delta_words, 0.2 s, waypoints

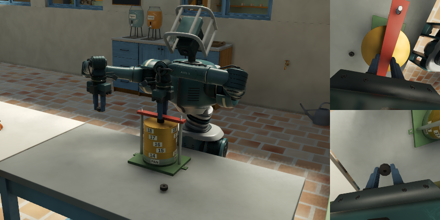R -286 507 1502, 0 100 0, 83 0 -56, 31. L 2 501 1410, -1 100 1, 49 0 87, 30. Base. Camera 727, 1 32 95, 100 -3 0

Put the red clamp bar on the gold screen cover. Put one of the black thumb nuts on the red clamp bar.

R right 0 cw 1 close 31 L down 3 ccw 1 open 16 B500500500
